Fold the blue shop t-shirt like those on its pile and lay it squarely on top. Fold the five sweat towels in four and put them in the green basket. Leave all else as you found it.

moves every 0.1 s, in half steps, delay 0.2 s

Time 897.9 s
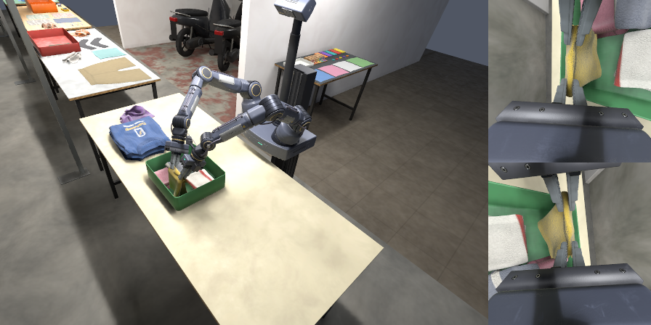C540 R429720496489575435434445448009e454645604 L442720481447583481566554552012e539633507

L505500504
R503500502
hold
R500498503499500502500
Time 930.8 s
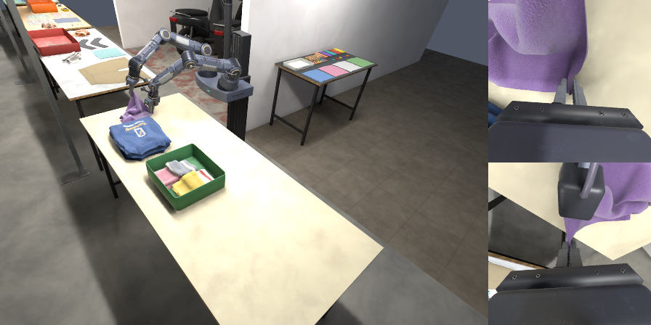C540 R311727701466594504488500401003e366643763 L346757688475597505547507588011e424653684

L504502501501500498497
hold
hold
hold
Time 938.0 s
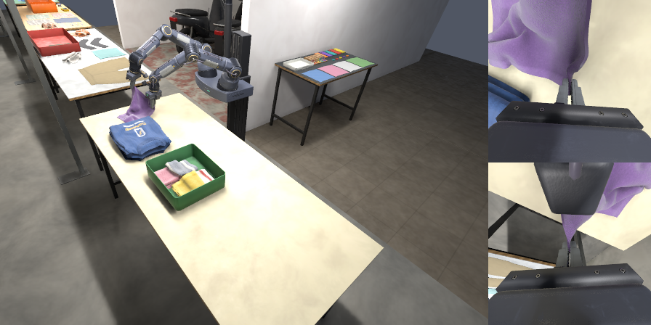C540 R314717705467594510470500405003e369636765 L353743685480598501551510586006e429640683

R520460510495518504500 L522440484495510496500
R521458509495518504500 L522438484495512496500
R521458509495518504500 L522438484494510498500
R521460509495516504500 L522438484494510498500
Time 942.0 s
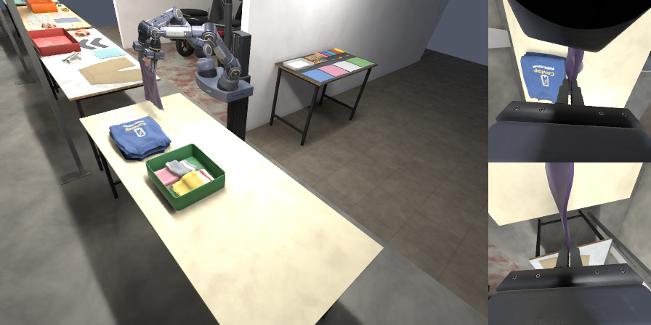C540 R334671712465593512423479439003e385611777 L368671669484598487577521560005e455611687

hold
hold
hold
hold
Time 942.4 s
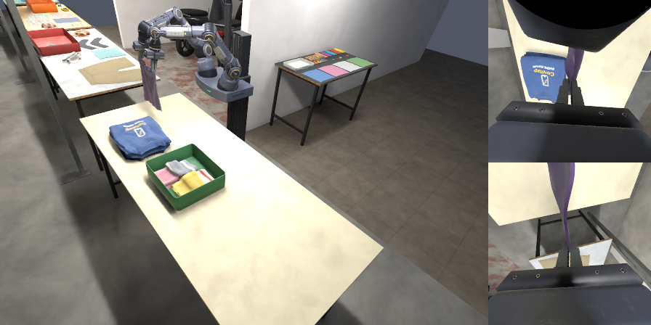C540 R334671712465593512423479439003e385611777 L368671669484598487577521560005e455611687

hold
hold
hold
hold
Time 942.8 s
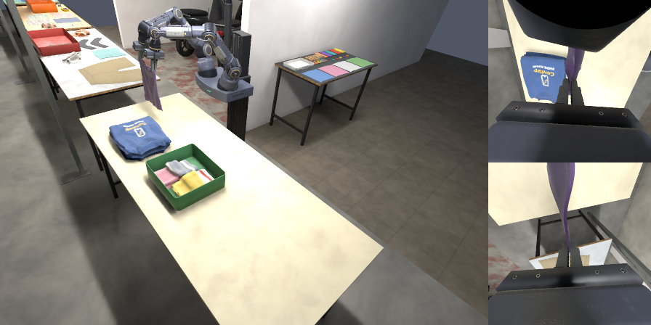C540 R334671712465593512423479439003e385611777 L368671669484598487577521560005e455611687

hold
hold
hold
hold
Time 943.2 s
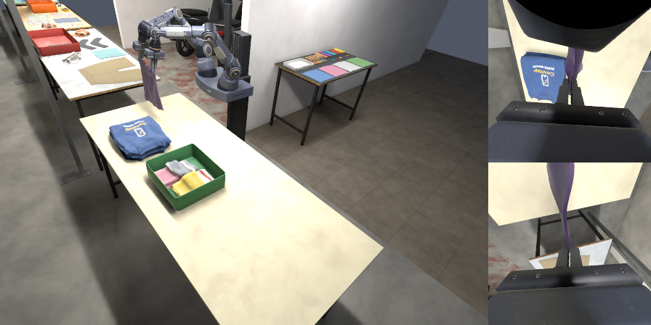C540 R334671712465593512423479439003e385611777 L368671669484598487577521560005e455611687

hold
hold
hold
hold
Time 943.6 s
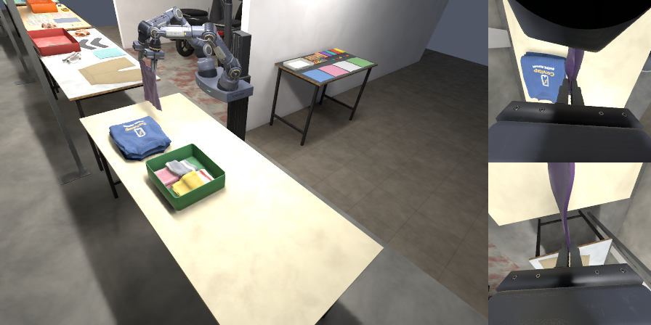C540 R334671712465593512423479439003e385611777 L368671669484598487577521560005e455611687

hold
hold
hold
hold
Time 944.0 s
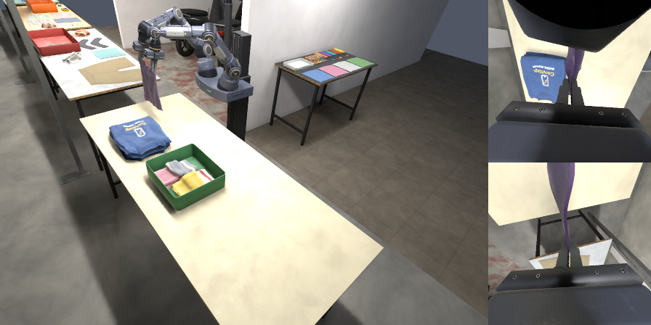C540 R334671712465593512423479439003e385611777 L368671669484598487577521560005e455611687

hold
R498502499 L497502500
R495506496 L494508498
R489514494 L490516493
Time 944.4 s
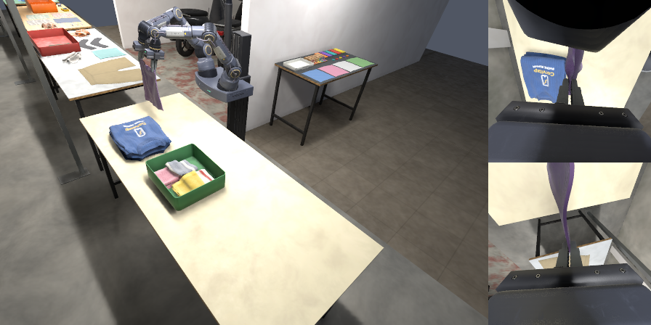C540 R334671712465593512423479439003e385611777 L367671669484598487577521560005e455611687

R483520492 L489522489
R479528491 L485528486
R479534491 L483534487
R483538492 L486538489
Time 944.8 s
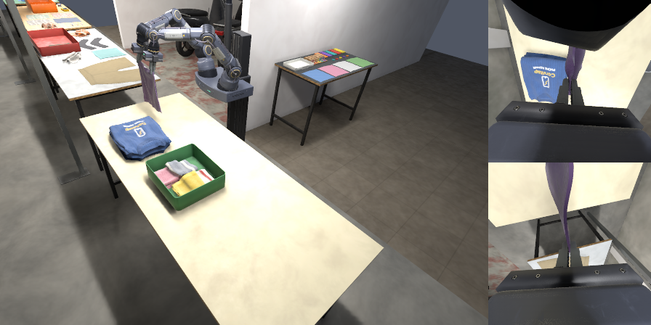C540 R331675711465593512423479439003e384613775 L365675667484598487577521560005e453613686

R489540494 L489540491
R494540495 L494542495e487520485
R497542498 L497542498
R500544500 L500544500
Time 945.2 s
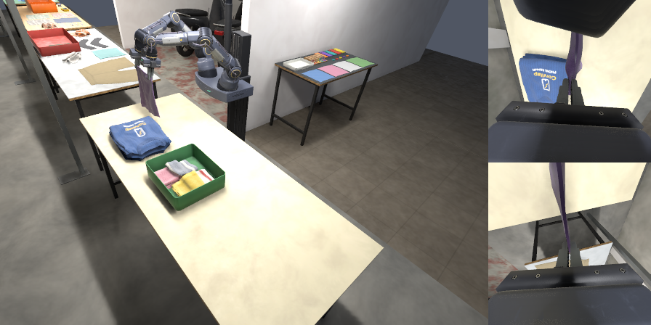C540 R327684709465593512423479439003e381616772 L361683665484598487577521560005e449617684

R503542502 L505540504
R516532512498500499500 L516532512
R527522521 L528522519
R535514527 L536516525
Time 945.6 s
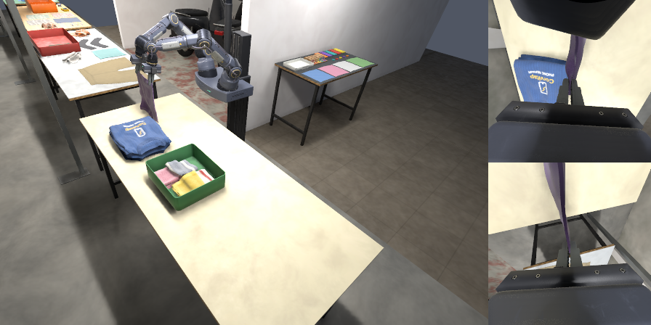C540 R327692709465593512423479439003e379618771 L361692665484598487577521560005e448619682

R537514528498500499500 L537514528
R535516527 L533516526
R532520524498500499500 L532520524
R530524523498500499500 L530524523
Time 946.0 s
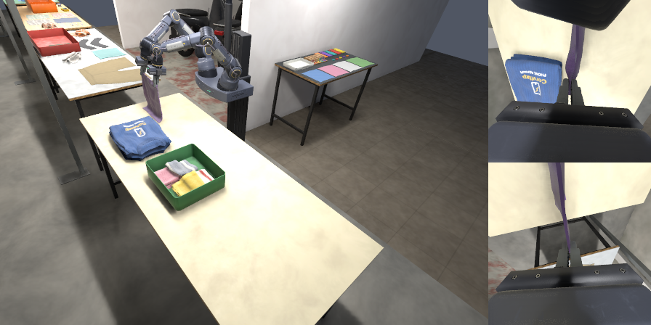C540 R334697714466593511423479439003e381615776 L368697670484598487577521560005e452616683

R530526523498500499500 L530526523
R529528522 L529528522
R527528521498500499500e497500510 L527528521
R528528519e496502509 L527528521
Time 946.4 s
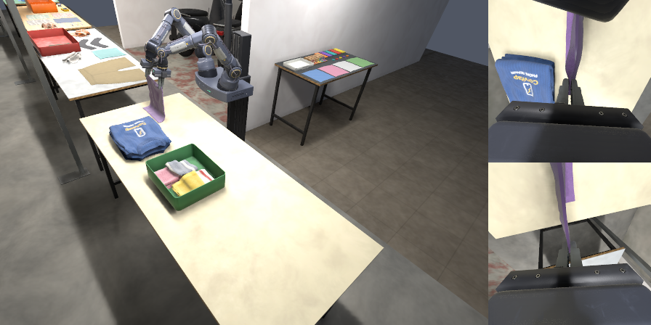C540 R340702719466594510423479439003e382612779 L374702675484598487577521561005e456613683

R527528521 L527528521
R527530521498500499500 L527530521
R527530521 L527530521
R527530521 L527530521
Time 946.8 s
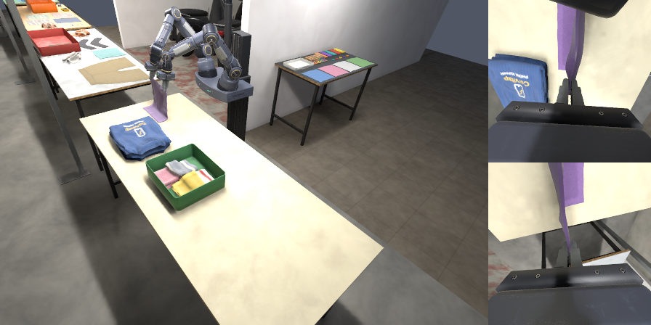C540 R345709723467594509423479439003e382612781 L380709679484598487577521560005e457612684

R527530521498500499500 L527530521
R525530519 L527530521
R525532519 L527530521
R527532521498500499500 L525530519
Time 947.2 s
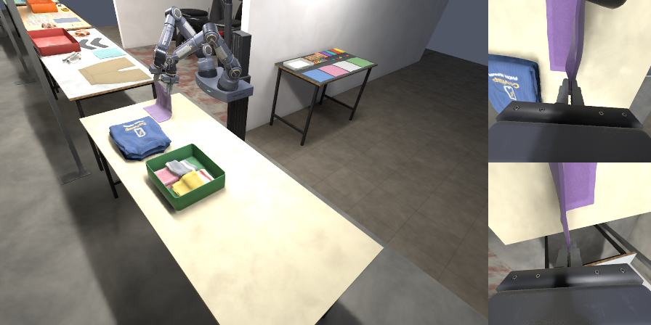C540 R351716727468594508423479439003e383611782 L385715683484598487577521560005e457611685

R527532521 L525532519
R527530521 L527532521
R527532518498500499500 L527532521
R525530519 L525530519
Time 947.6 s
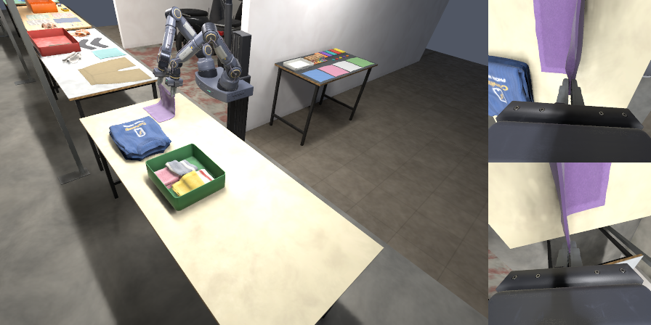C540 R356723731468595508423479440003e383611781 L390722687484598487577521560005e456611686

R525532519 L525532519
R525530519498500499500 L525530519
R525532519 L525532519
R525530519 L525530519
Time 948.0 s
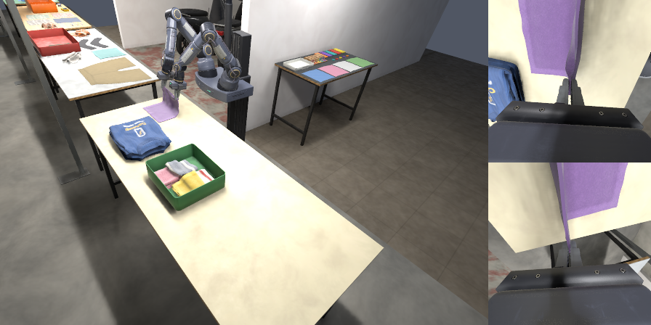C540 R361730735469595507423479440003e383612779 L396729691484598487577521561005e454611689

R525530519 L525530519
R527532521498500499500 L528532519
R527532521 L527532521
R525532519498500499500 L525532519
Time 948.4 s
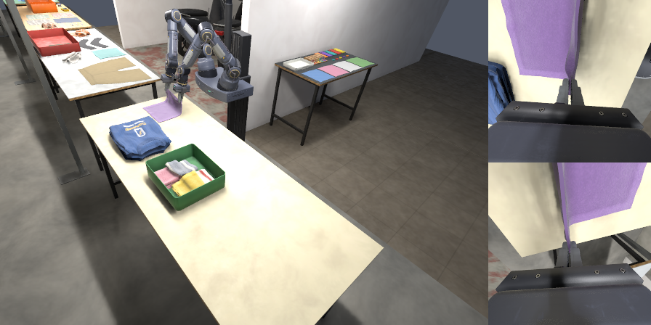C540 R366737739469595506423479440003e383613776 L400736695484598487577521561005e450612692

R527532518 L525532519
R525532519498500499500 L525532519
R525532519 L525532519
R525530519 L525532519
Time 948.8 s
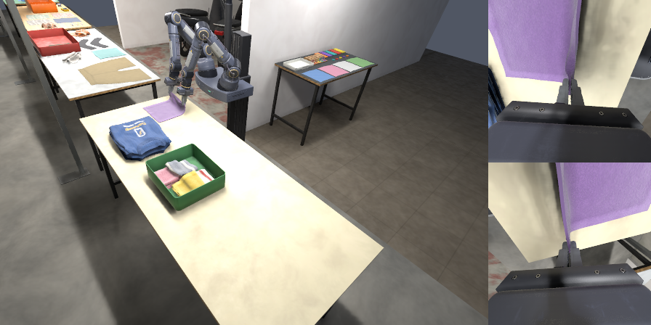C540 R370743743470595505423479440003e384615771 L405743699484598487577521561005e444613699

R525530519498500499500 L525532519
R522528517 L524530518
R521526516 L521524516
R514518511 L516516509
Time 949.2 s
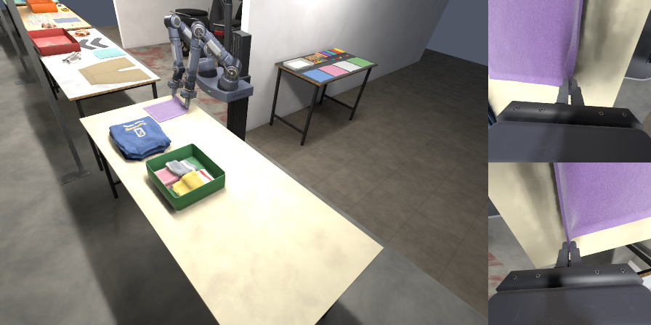C540 R376751747471596505423480440003e384619765 L411751704484598487577521561005e435616716

R510510507 L511510506
R506504502
R504500501
hold
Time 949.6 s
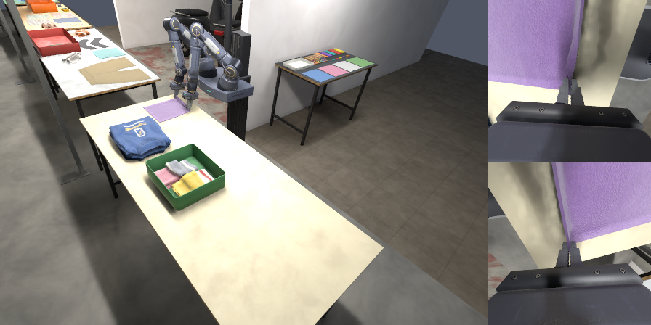C540 R378754749471596504423480440003e383622761 L413754705484598487577521561005e430621734

hold
R498498499497498500512 L498498499500500500511e498500499
R495498496497498500521 L495498496500500500519e499498489
R494496495500500500500 L494498495e500496480
R493496492502502501525 L495498494500500500524e501496476
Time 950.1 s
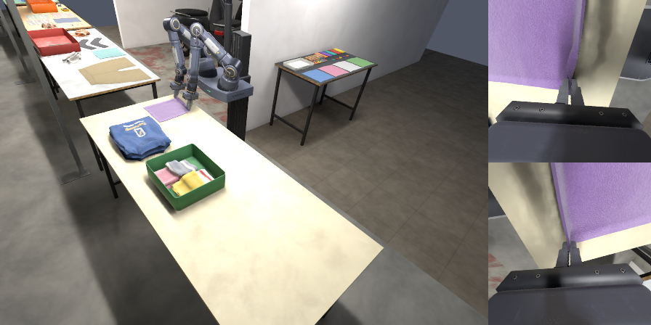C540 R379754749471596504423479439003e383622761 L413754705484598487577521561005e430621735

R495496494 L496496495e501496478
R497498498500500500500 L498498496e501496483
Le500500490
Le501500496
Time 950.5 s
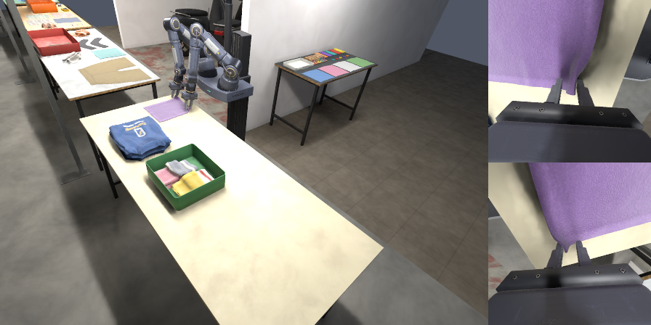C540 R377754748471596504423479440028e383622761 L411753704484598487577520561029e430621731

L502498501e500500497
Le500500497
Le498500499
Le498500499
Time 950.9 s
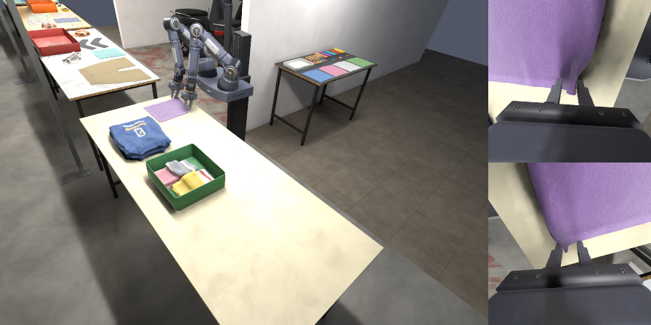C540 R377754748471596504423479440028e383622762 L411753704484598487577520561029e431620729

Le498500499
Le500500497
Le500500497
Le500500497
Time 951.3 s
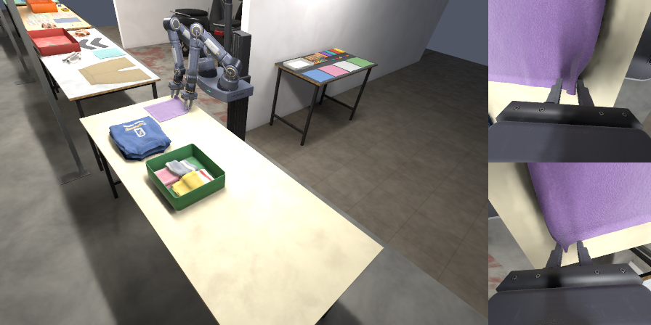C540 R377754748471596504423479440028e383622762 L411753704484598487577520561029e430620730

Le500500497
Le500500497
Le500500497
Le500500497
R503500500 Le498500499
Le498500499
Le500500497
Le500500497
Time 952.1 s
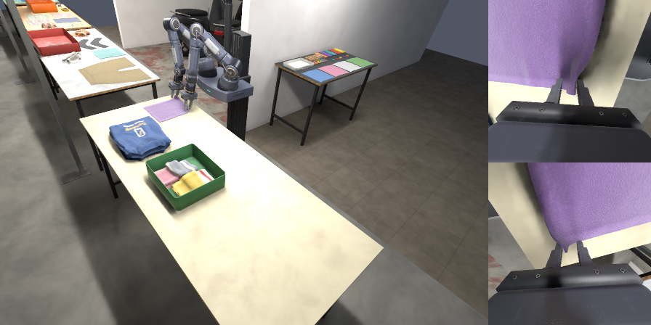C540 R377754748471596504423479440028e383622762 L411753704484598487577520561029e430620729

R506496505 L506498505
R513494510 L514494511
R519486515498500499500 L523484515501500498500
R525476517498500496500 L528470516504500495500
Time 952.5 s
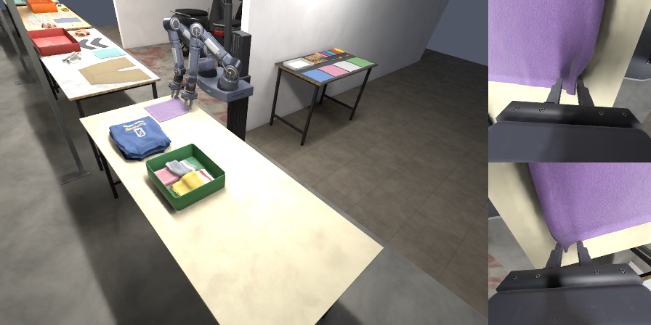C540 R377754748471596504423479440028e383622762 L412753704484598487577520561029e430620730

R525468517499498492505 L521460511506500495505e562450331
R519468512498498486500 L512452497506500495500e574468320
R510470510495498481500 L510450493509500489500e574486350
R505468506494498478504 L503450490510498487508e571494388
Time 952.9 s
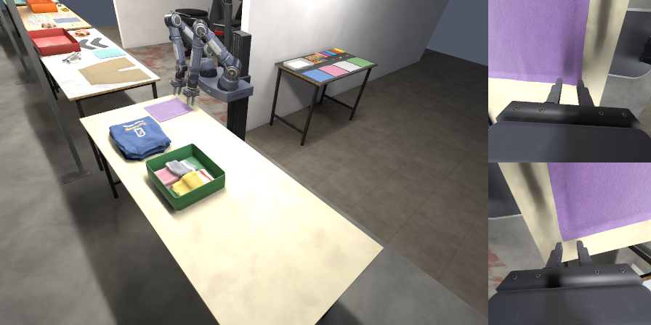C540 R382748751475597503423482439028e385617766 L416747707487599490577516561029e439613714

R505466506494498475500 L499456492510492487500e556500427
R505464504493504477500 L493460490509484489509
R503466502495516484500 L483468487508474493500
R504472498499526492500 L476480482504470498510
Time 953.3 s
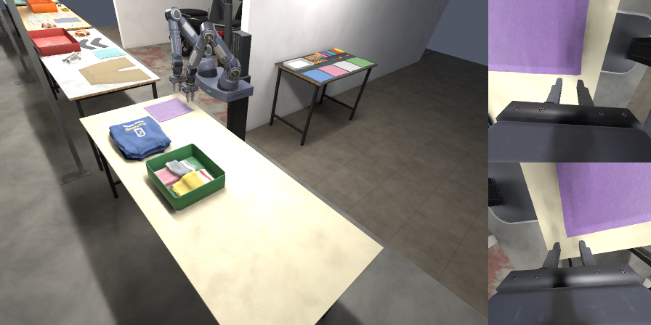C540 R383741753492600498421492439036e382611782 L416736705496600496575506565029e453611689

R505476494502530497500 L470484477500466500500
R506476492501532498504 L462484474500466500500
R506478492501532498500 L456486472501466498500
R504480491502532497505 L452488468501466498500
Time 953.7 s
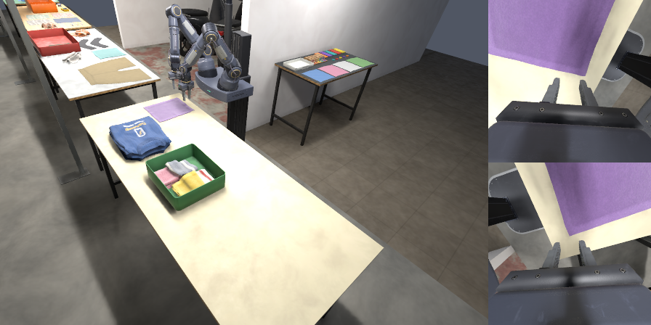C540 R383736752497600498412497453036e382609792 L412732701498600498561502579039e457611686

R506484489501532496500 L449488468500466500503
R507488488500530497500 L450490470500466500500
R509494489501532498500 L450492470502464501500
R509498489501532498500 L453494472502466501500
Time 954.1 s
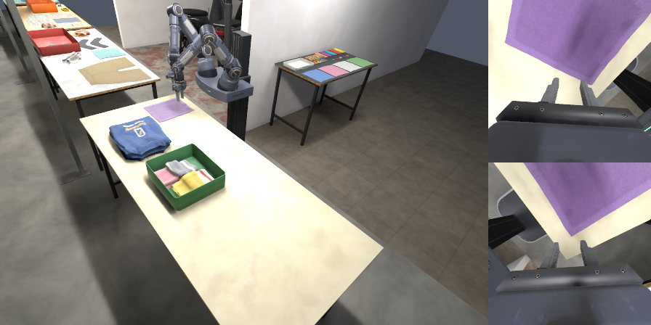C540 R384732750499600499403499478041e384607793 L400729694500600499537501593042e454613685

R508498486500532500500 L457496474500466500500
R509498484500532500500 L456498479500466500500
R512500484500530500500 L456500482500466500500
R513500483500530500500 L452500484500466500500
